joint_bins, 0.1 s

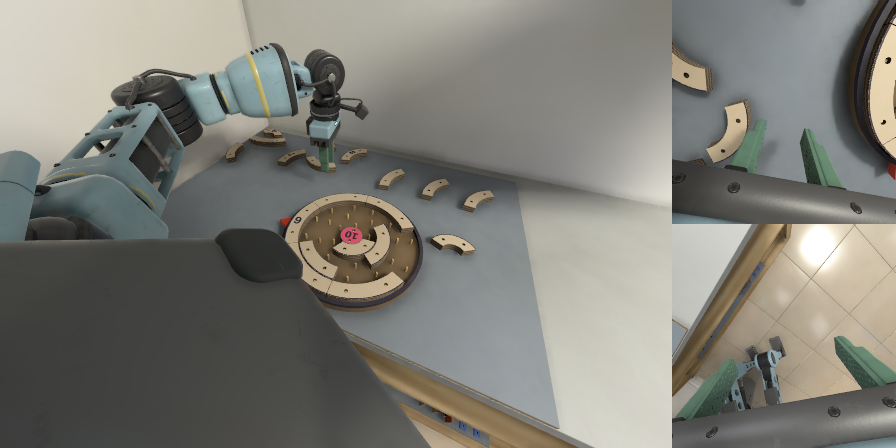R joints 152 74 -90 129 -68 105 -112, 376 -327 181, 0 0 -100, -17 -99 0, 110. L joints 131 72 -91 88 -88 95 -36, 519 504 75, 1 -1 -100, -79 -61 0, 40. Torso joints 267. Base. Head 52 47. Camera 205 63 407, 42 54 -73, 79 -62 0

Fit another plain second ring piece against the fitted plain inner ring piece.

128 128 128 128 128 128 128 255 127 125 129 111 126 128 101 92 128 128 128 128 128 128
